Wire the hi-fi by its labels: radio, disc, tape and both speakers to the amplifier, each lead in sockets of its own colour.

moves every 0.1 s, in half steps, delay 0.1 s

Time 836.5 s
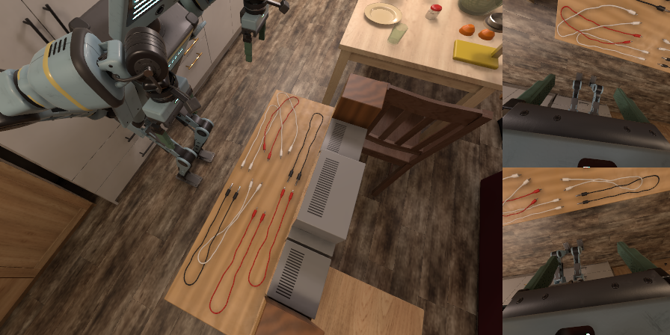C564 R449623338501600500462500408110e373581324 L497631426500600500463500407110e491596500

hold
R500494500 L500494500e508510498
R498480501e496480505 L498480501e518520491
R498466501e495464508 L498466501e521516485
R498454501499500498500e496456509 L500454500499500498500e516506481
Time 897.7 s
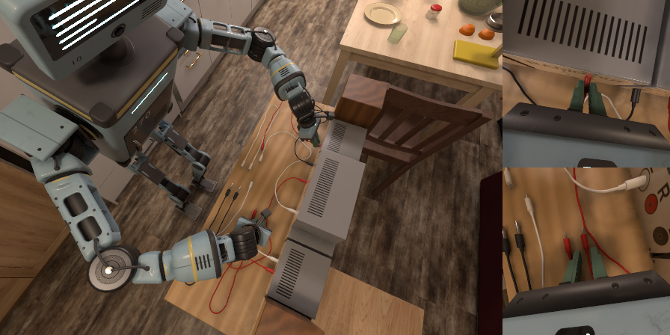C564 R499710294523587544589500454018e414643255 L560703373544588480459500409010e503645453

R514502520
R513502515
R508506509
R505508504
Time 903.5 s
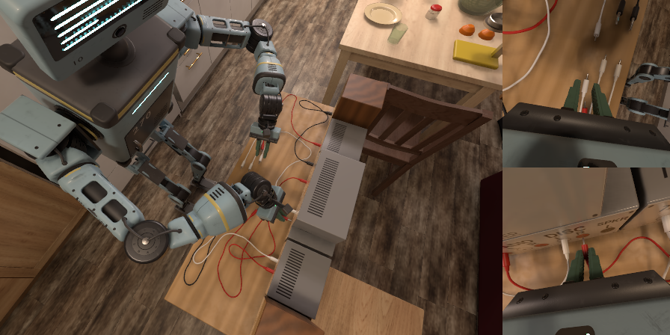C564 R521703296545587479459500409010e432641269 L501705361484586452405500532022e500644463

R520498491
R525498490
R526498489
hold
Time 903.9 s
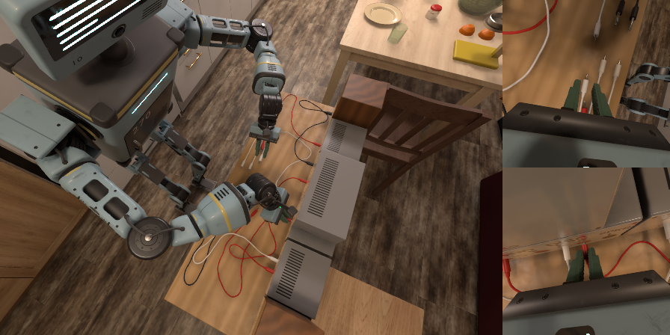C564 R523703295543588480458499409010e433641271 L501704362485586452405501532022e500644463

R520498491
hold
hold
R508498497 L504516499
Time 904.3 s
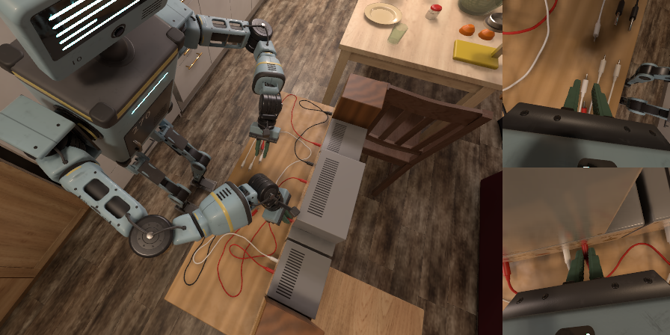C564 R524703295543588480458499409010e434641271 L501704362485586452405501532022e500644463

R500498500 L506528501501498502500
R498498501 L503528501
L500520500
L500514500
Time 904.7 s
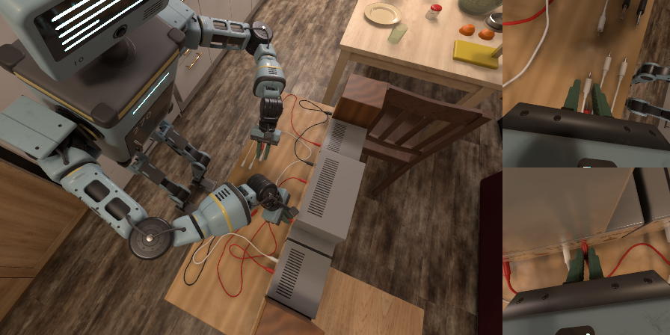C564 R524703295545587479459500409010e433641270 L501710362484587453405500531022e500647463

R499498503499500498512 L500508500500500500478
L500508500
hold
hold
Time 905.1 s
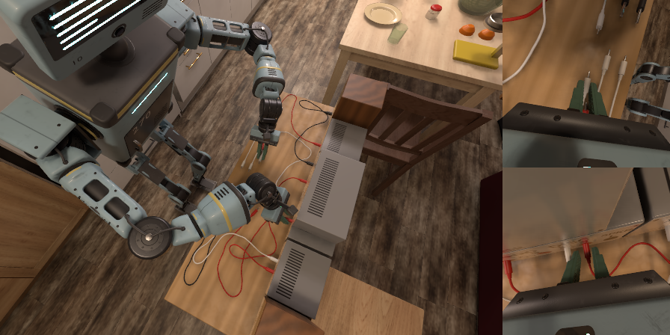C564 R524702295546586479459500409022e433641271 L501710362484586452405499531010e500647463

R501500497 L506506498
R496492501e498488494 L510498500
R489480505500498500500 L517488503501496497500
R475470513500488500503 L528478510499490498500
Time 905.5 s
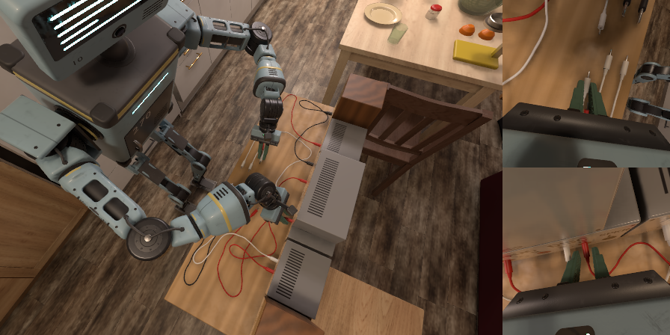C564 R523700295546586479459500409022e432639269 L503709362485587452405500530010e500646463

R460464520500476500500 L542476519500482500500
R449466525500460500500 L553484527500476500500
R443474530501448502500 L555492527500474500500
R438484533501440502500e450480452 L554506529500474500500
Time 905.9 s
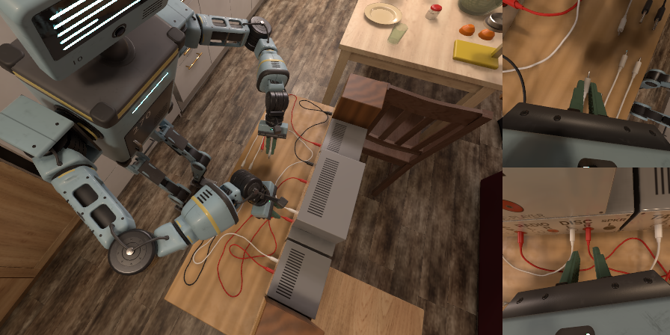C564 R512693301550587493486500401025e424636260 L513706367493587450401500514010e499644468

R435488535500436500500e448482456 L551514525500476500500
R433494534501436502500e451486464 L537518518500484500500
R433500534501436502500e455486470 L521518510500492500500
R432506535501434502500 L509516506500496500500
